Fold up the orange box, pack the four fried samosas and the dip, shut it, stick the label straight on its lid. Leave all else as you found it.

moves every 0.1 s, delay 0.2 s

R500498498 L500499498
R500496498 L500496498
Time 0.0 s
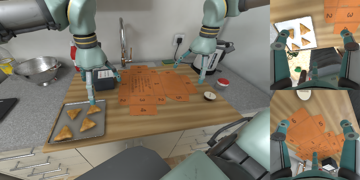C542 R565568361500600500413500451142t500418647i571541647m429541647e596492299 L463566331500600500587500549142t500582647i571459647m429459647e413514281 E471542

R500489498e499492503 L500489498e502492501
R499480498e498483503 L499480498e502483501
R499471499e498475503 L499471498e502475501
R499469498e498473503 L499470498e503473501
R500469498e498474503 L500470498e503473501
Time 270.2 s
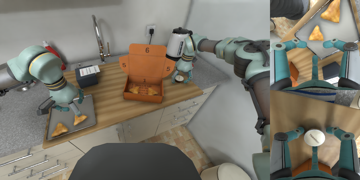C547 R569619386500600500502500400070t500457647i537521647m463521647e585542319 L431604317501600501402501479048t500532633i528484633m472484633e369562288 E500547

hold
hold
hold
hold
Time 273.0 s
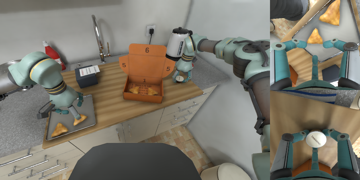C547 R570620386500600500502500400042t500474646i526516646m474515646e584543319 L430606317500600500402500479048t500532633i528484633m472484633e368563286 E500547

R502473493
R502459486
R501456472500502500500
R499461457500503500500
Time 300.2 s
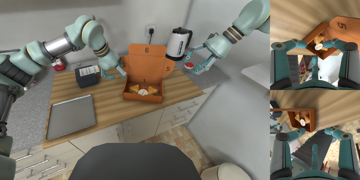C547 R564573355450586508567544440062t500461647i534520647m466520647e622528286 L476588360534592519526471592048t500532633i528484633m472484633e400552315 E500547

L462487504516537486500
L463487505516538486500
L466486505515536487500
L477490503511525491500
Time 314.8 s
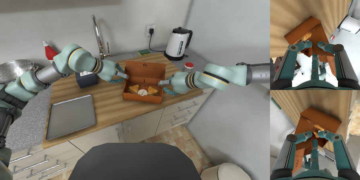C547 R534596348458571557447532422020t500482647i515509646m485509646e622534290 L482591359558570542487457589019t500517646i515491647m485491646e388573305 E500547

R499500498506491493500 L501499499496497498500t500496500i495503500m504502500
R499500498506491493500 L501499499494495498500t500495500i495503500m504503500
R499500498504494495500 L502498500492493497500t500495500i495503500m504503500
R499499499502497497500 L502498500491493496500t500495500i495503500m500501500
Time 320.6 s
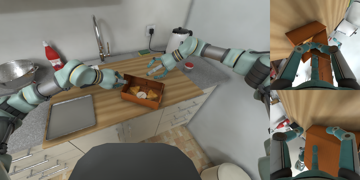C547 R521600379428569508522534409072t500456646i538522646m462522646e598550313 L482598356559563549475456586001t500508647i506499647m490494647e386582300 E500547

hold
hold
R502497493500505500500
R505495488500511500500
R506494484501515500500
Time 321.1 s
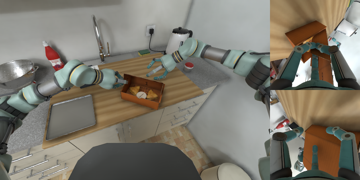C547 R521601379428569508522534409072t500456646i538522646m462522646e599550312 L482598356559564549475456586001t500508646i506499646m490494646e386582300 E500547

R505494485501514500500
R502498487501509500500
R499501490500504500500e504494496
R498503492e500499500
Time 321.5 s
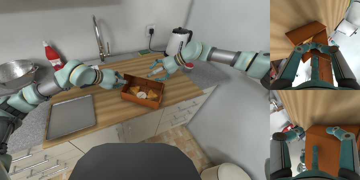C547 R523600375431569520508535407072t500456646i538522646m462522646e606547307 L482598356559564549475456586001t500508646i506499646m490494646e386582300 E500547

R498502494e499501501
Re499502501
hold
hold
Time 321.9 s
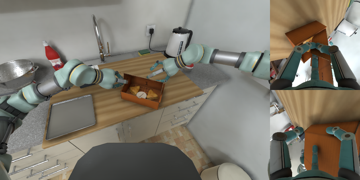C547 R523600372431569522505535406072t500456646i538522646m462522646e608546305 L482597356559564549475456586001t500508646i506499646m490494646e386581300 E500547

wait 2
Lt500496498i493502497m506503497
Lt500501500i499500500m501500500
Lt500502500i501499500m499499500
L499499499t500502500i503499500m497499500
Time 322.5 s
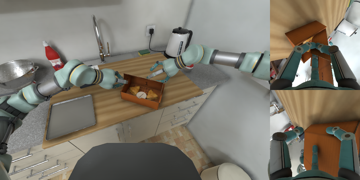C547 R523601372431569522505535406072t500456646i538522646m462522646e608546305 L482597356559564549475456586001t500508646i506499646m490494647e386582300 E500547

Lt500503499i503498499m496499499
Lt500507500i509494500m493496500
Lt500507500i510492500m496498500
Li509491500
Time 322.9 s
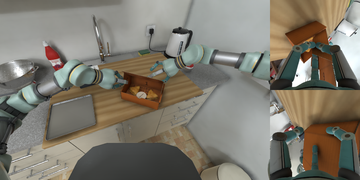C547 R523601372431569522505535406072t500456646i538522646m462522646e608546305 L482598356560564549475456586008t500512646i509498646m487493646e386582300 E500547

Li503496500
Lt500501500
Li498501500
L499499499
L498499499
L497499500
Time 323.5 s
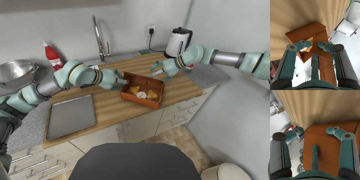C547 R523601372431569522505535406072t500456646i538522646m462522646e608546305 L482598356560563549475456586021t500518646i517490646m484491647e386582300 E500547

hold
hold
L499498499i500500501
hold
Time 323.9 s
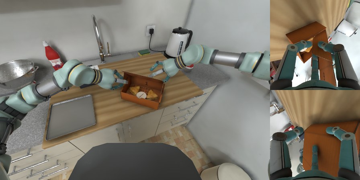C547 R523601372431569522505534406072t500456646i538522646m462522646e608546305 L481598357560563549475456586021t500518646i516491646m484491647e385582299 E500547

hold
Rm499501501
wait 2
L498498493
L495498487
L493497481
Rm500502500 L491496480501501501500
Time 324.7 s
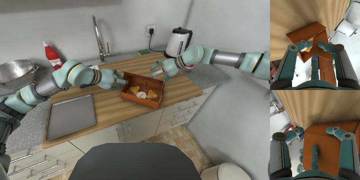C547 R523601372431569522505534406072t500456646i538522646m462522647e608546305 L480597356560563549475456586021t500518646i516491647m484491647e385581299 E500547

L489494481503504505500
L486493484506509510500e487480495
L482490488509514516500
L480488492510517518500
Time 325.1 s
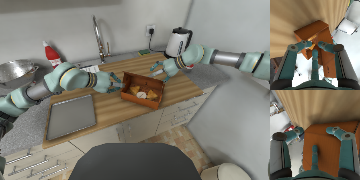C547 R523601372431569522505534406072t500456646i538522646m462522647e608546305 L477596349559564549479453586021t500518646i516491647m484491647e381580296 E500547

Rm500502499 L485490495507513514500
hold
hold
Rm499502500
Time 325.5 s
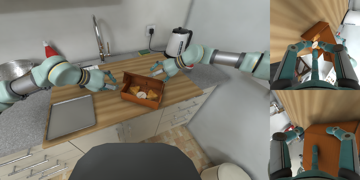C547 R523601372431569522505534406072t500456646i538522646m462522647e608546305 L471593347554570546504443582021t500518646i516491647m484491647e376570294 E500547

L500498499
L500496498501501501500t500496500i496502500m504502500
L501483492505508509500t500495500i495503500
L504469485510516518500i495503499m504502500
L510457480514522525500t500495500i495503499m505503500
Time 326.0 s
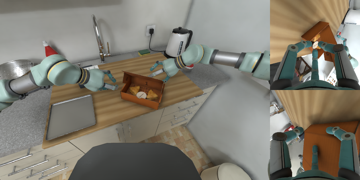C547 R523601372431569522505534406072t500456646i538522646m462522646e608546305 L471593347554571546505443582020t500518646i516491647m484491647e376569294 E500547

L517455478515525528500t500496500
Rm499502501 L527458477516526529500t500494497i491505495m508505495
L534463478516526530500t500499500i499501500m502501500
L541470479516526530500t500493496i491505495m510506494
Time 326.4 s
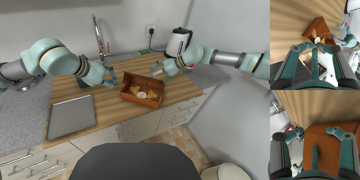C547 R523601372431569522505534406072t500456646i538522646m462522646e608546305 L473580341545577545539437567007t500511647i510494646m489494647e381554301 E500547

L545474481516526530500t500487493i484509489m517509489
L548479484516526529500t500502501i502499501m499499501
Rm500501500 L549484487515525527500t500500501i499500500m501500500
L548492492511518520500
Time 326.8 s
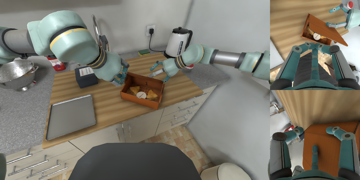C547 R523601372431569522505534406072t500456646i538522646m461522647e608546305 L487569334531582549579449535000t500508645i506497644m494497644e400530312 E500547

L546498497506510511500t500496498i495502497m505503497
Rm501501500 L538504501t500501500i502499501m498499501
L528506503m498499501
L515504502
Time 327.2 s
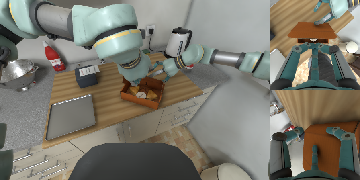C547 R523601372431569522505534406072t500456646i538522646m461522647e608546305 L504565331521581555595470508000t500509646i507496645m493496645e424515316 E500547

Lt500501501
hold
Rm501501500
hold
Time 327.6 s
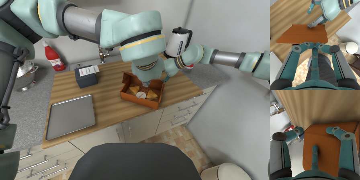C547 R523601372431569522505534406072t500456646i538522646m462522647e607546305 L512567332521581555595471507003t500510646i509495646m492495646e432515317 E500547

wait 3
L498499499
hold
hold
Rm500501500
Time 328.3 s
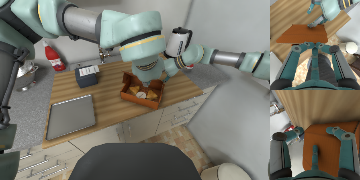C547 R523601372431569522505534406072t500456646i538522646m462522647e608546305 L512567332521581555595471507004t500510647i509495646m491495646e432515317 E500547

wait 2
R499499498499501501500 L500502501
R499499498498502502500 L500504503
Rm499501500 L501506504
L501505503
R498498498500501500500 L501503502
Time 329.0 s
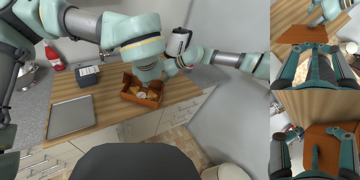C547 R523601372431569522503533406072t500456646i538522646m462522647e608546305 L512568333521581555595471507004t500510647i509495646m491495646e432516318 E500547

L500504501
L498507498
L496513496
R499500499 L496516494502500500500i500500501
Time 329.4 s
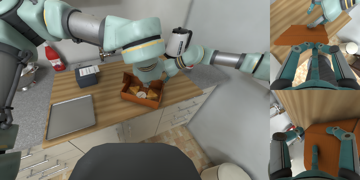C547 R523600372430568523502533406072t500456646i538521646m462521647e608546305 L512570334521581555595470507003t500509646i509495646m491495646e432517319 E500547

Ri499502500 L496517495503500499500
L498512495
Ri498503500m500499500 Li505501503
Ri498504500 Li506502503
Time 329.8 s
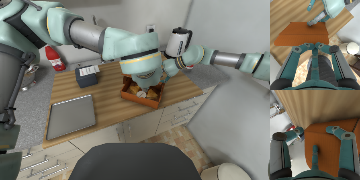C547 R523601372431568523502533406072t500456646i539520646m462522647e608546305 L511574332521580557595470506002t500510647i505494645m491495646e433519320 E500547

Li507502503
Ri498505500 Li508502504
L501502501i509502504
L500509499502500499500
Ri497506500 L499517498i510503504
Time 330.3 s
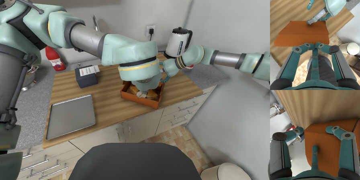C547 R523601372431568523502533406072t500456646i539520646m462522647e608546305 L511575331521579557595470506003t500510647i505494645m490495647e433520320 E500547

L499522497504501498500i511503504
L500521499505501498500i512503504
Ri497506500 L500521500505500498500
Rm501502500 L499519500505500498500
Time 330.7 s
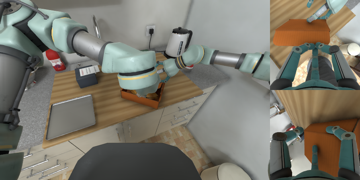C547 R523601372431568523502534406072t500456646i539521646m461521647e608546305 L511580331522578559595469505003t500510647i506495646m490495647e434522321 E500547

L499513499i497498499
Li494498498m501500500
Li494500498
Ri499503501 Li494499498m502501500
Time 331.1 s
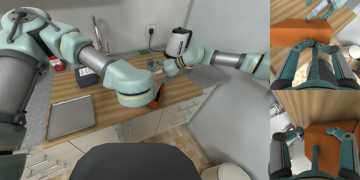C547 R523601372431568522502533406072t500456646i537523646m462522647e608546305 L511587331524573563594466503008t500510647i516497649m490495647e435526322 E500547

Li495499499
L499500500i496498499
R497499499499502498500 L500505502502501499500m502501499
R497499499499504496500i499502500 L500510504504502498500i498499499
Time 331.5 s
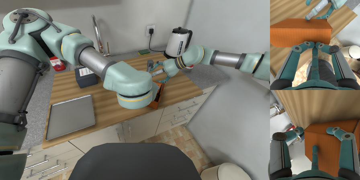C547 R523601372431568523502533406072t500456646i538523647m462522647e608546305 L511587331524573564594466503004t500510647i509496647m490495647e436526322 E500547

R496499498500503495500 L501514505m503501499
R496499497501501496500 L501516505500501500500i500499500
R496499497502499496500 L501515505496500502500i502500501m501500500
R497499497503498496500i499501499 L501514504493500503500m499500500
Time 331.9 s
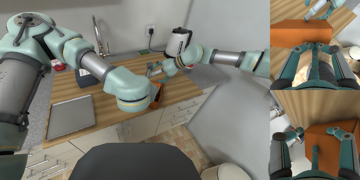C547 R523601372434571524501533405072t500456646i538523647m462522647e607544306 L511590332526571565594465500002t500510647i507495646m491495647e435528323 E500547

R497499496504498495500 L501513503492500503500m499500500
R497499496504497495500 L500512503491500503500
R496499496504497495500i499501500 L500511501491500503500
R497499497504498495500i499501500 L499510500491500503500
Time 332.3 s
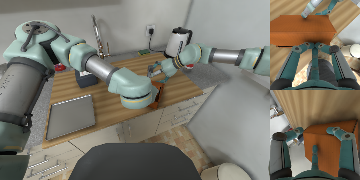C547 R522601371437573525504536407072t500456646i538523647m462522647e606541306 L512596334524576560595468502003t500509646i508495647m492495647e435533324 E500547

R497500497504498494500 L499509499492500503500
R497500497503498494500 L499508499493500503500
R497500497503499494500i499500500 L499506498495500503500
R497500497503499495500 L499503498496500502500t500502501
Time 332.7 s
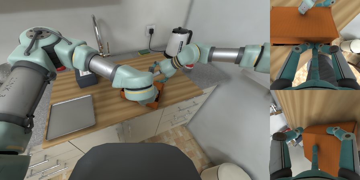C547 R521601371441576527510540409072t500456646i538523646m462521646e605538307 L512600334521583551596472506003t500509646i508495647m491495647e435536324 E500547

Rm500502501
hold
Rm499503501 L499499499
Ri499500500m499504501 Lt500503501
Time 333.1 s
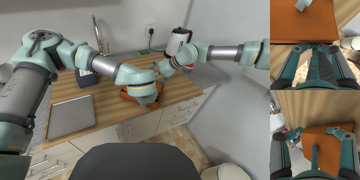C547 R521602370445578529514543411071t500456646i538523646m462520646e603535307 L512602333519587546597475507003t500509646i508495647m491495647e435537325 E500547

hold
R498501498500500499500m499505501
R497501497502498498500 L499500499501500499500
R497501496504496497500m499506501 L499500500502500499500
R497502496505497496500i500499500 L498501499504500498500
R497502497504498495500m498508501 L498501498504500498500
R497502497503499496500m498509501
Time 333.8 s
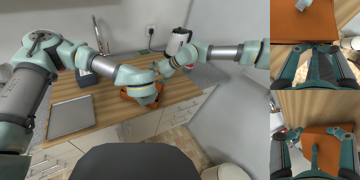C547 R521601370445578529516544412071t500456646i538522646m463519646e603535307 L512602333519586547596475507003t500510646i508495647m491495647e435538325 E500547

Rm498509501 L499499499502500499500
Rm497510501
Lt500502502
Rm496511501 L499498499500500500500
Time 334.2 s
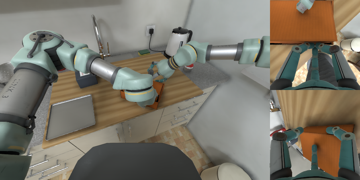C547 R520602370448579531520547414070t500456646i538522647m463519646e602533307 L512603333521584550596473506003t500510646i508495647m491495647e435538325 E500547

Rm496512500
hold
Rm496513500
Rm496513501 L498497495t500502500
